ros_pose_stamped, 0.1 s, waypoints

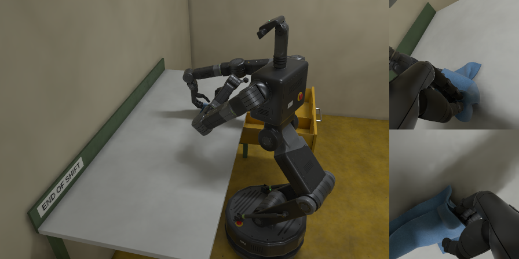R 508 -43 865, -60 -56 -57, 42 39 -82, 31, tips 15 24 124, 21 70 125, 4 69 125, -13 71 122, -28 72 109. L 374 -52 920, 7 -3 -100, -93 36 -7, 1, tips 15 -36 125, 20 -52 126, 4 -52 125, -13 -47 122, -28 -49 109. Base. Camera -687 1401 1932, 56 -62 -56, -76 -65 -5
right_pose: {position: {x: 0.5081, y: -0.0427, z: 0.8654}, orientation: {x: -0.355, y: -0.813, z: 0.423, w: 0.185}}
right_gripper: {position: 0.0309}
right_thumb: {thumb_x: 0.0151, thumb_y: 0.0239, thumb_z: 0.1243}
right_index: {index_x: 0.0209, index_y: 0.0701, index_z: 0.1251}
right_middle: {middle_x: 0.0040, middle_y: 0.0695, middle_z: 0.1253}
right_ring: {ring_x: -0.0126, ring_y: 0.0707, ring_z: 0.1218}
right_little: {little_x: -0.0279, little_y: 0.0724, little_z: 0.1093}
left_pose: {position: {x: 0.3736, y: -0.0524, z: 0.9200}, orientation: {x: -0.564, y: 0.825, z: -0.031, w: 0.019}}
left_gripper: {position: 0.0007}
left_thumb: {thumb_x: 0.0146, thumb_y: -0.0361, thumb_z: 0.1250}
left_index: {index_x: 0.0204, index_y: -0.0518, index_z: 0.1260}
left_middle: {middle_x: 0.0044, middle_y: -0.0518, middle_z: 0.1255}
left_ring: {ring_x: -0.0128, ring_y: -0.0468, ring_z: 0.1220}
left_little: {little_x: -0.0279, little_y: -0.0490, little_z: 0.1091}
base: {forward: 0.0000, left: 0.0000, turn_left: 0.000}

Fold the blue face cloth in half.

right_pose: {position: {x: 0.5077, y: -0.0426, z: 0.8659}, orientation: {x: -0.357, y: -0.815, z: 0.418, w: 0.184}}
right_gripper: {position: 0.0251}
right_thumb: {thumb_x: 0.0150, thumb_y: 0.0269, thumb_z: 0.1242}
right_index: {index_x: 0.0209, index_y: 0.0678, index_z: 0.1251}
right_middle: {middle_x: 0.0040, middle_y: 0.0662, middle_z: 0.1246}
right_ring: {ring_x: -0.0126, ring_y: 0.0679, ring_z: 0.1217}
right_little: {little_x: -0.0278, little_y: 0.0697, little_z: 0.1093}
left_pose: {position: {x: 0.3740, y: -0.0531, z: 0.9200}, orientation: {x: -0.563, y: 0.826, z: -0.033, w: 0.017}}
left_gripper: {position: 0.0000}
left_thumb: {thumb_x: 0.0172, thumb_y: -0.0606, thumb_z: 0.1153}
left_index: {index_x: 0.0195, index_y: -0.0369, index_z: 0.1199}
left_middle: {middle_x: 0.0047, middle_y: -0.0459, middle_z: 0.1227}
left_ring: {ring_x: -0.0128, ring_y: -0.0472, ring_z: 0.1216}
left_little: {little_x: -0.0276, little_y: -0.0497, little_z: 0.1091}
base: {forward: -0.0003, left: -0.0003, turn_left: 0.000}
